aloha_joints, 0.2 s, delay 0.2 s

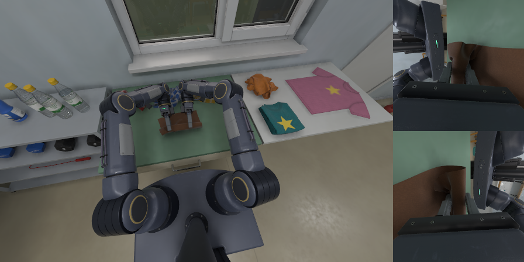R joints -4 79 16 50 -9 113 -59, 436 -47 796, -86 5 -50, -50 0 86, 32. L joints -3 77 13 52 -9 113 -62, 437 69 796, -87 -5 -49, 49 0 -87, 29. Torso joints 435. Base. Head -10 60. Camera 40 -12 1432, 49 -9 -87, -18 -98 0
[-0.053, 1.348, 0.233, 0.900, -0.151, 1.977, -1.080, 0.27, -0.071, 1.374, 0.282, 0.878, -0.159, 1.970, -1.023, 0.29, 0.435, 0.000, 0.000, 0.000, -0.178, 1.051]

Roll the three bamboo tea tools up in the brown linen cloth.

[-0.053, 1.346, 0.232, 0.904, -0.153, 1.973, -1.080, 0.23, -0.072, 1.373, 0.282, 0.878, -0.160, 1.970, -1.023, 0.27, 0.435, 0.000, 0.000, 0.000, -0.178, 1.051]
